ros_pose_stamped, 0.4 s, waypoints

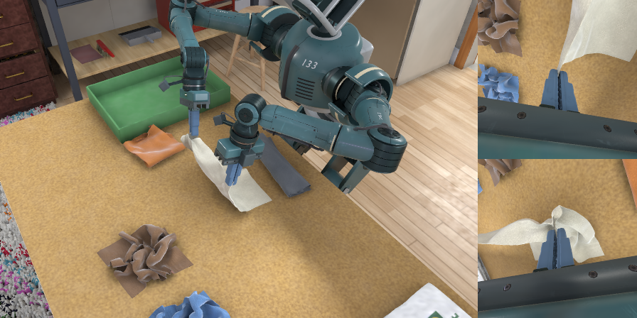R 467 -9 162, 26 40 -88, -1 -91 -41, 2. L 480 231 180, 25 0 -97, -97 0 -25, 2. Base. Camera 871 916 999, -37 -62 -69, -86 51 1
right_pose: {position: {x: 0.4673, y: -0.0086, z: 0.1621}, orientation: {x: -0.969, y: 0.032, z: -0.125, w: 0.209}}
right_gripper: {position: 0.0022}
left_pose: {position: {x: 0.4804, y: 0.2314, z: 0.1803}, orientation: {x: -0.701, y: 0.701, z: -0.090, w: 0.090}}
left_gripper: {position: 0.0020}
base: {forward: 0.0000, left: 0.0000, turn_left: 0.000}

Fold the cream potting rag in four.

right_pose: {position: {x: 0.5085, y: -0.0093, z: 0.1475}, orientation: {x: -0.966, y: 0.035, z: -0.144, w: 0.211}}
right_gripper: {position: 0.0036}
left_pose: {position: {x: 0.5221, y: 0.2313, z: 0.1650}, orientation: {x: -0.700, y: 0.700, z: -0.103, w: 0.103}}
left_gripper: {position: 0.0035}
base: {forward: 0.0001, left: 0.0000, turn_left: 0.000}
